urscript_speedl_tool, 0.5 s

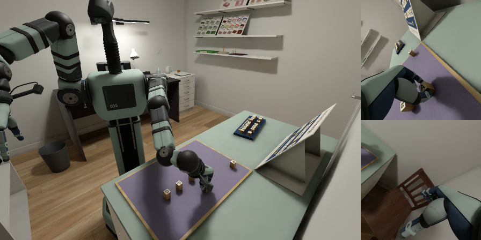R -444 259 363, 0 100 0, 36 0 -93, 81, tips 13 -10 103, 18 89 104, 3 90 105, -11 90 102. L 95 524 470, 0 100 0, -66 0 -75, 10, tips 13 -23 104, 13 -55 106, 5 -37 62, -9 -34 56. Base. Camera 561, 0 45 89, 100 1 0

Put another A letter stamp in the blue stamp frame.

speedl(in_tool([0.000, 0.000, 0.000, 0.00, 0.00, 0.00]), a=5) # right
rq_move(0) # right
set_thumb([0.000, 0.000, 0.000]) # right
set_index([0.000, 0.000, 0.000]) # right
set_middle([0.000, 0.000, 0.000]) # right
set_ring([0.000, 0.000, 0.000]) # right
speedl(in_tool([-0.001, 0.002, 0.000, 0.00, 0.00, 0.00]), a=5) # left
rq_move(255) # left
set_thumb([0.002, -0.034, -0.011]) # left
set_index([0.004, 0.035, -0.011]) # left
set_middle([0.000, 0.000, -0.012]) # left
set_ring([0.000, 0.000, -0.008]) # left
set_base([0.000, 0.000, 0.000])
